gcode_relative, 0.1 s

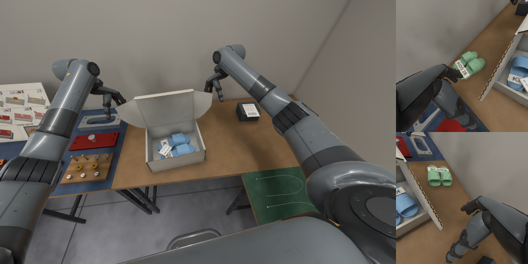R 708 -221 1029, -31 1 -95, 86 43 -28, 96, tips 17 -13 122, 29 103 124, 6 107 125, -18 107 121. L 693 250 1031, -32 -2 -95, -88 39 28, 96, tips 17 13 122, 29 -107 123, 6 -107 125, -18 -107 121. Base. Head -12 50. Camera 126 -16 1476, 63 -13 -77, -21 -98 0

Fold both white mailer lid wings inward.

T1 G91 G1 X-0.1 Y3.1 Z-0.2
T2 G91 G1 X-0.4 Y-2.9 Z-1.2
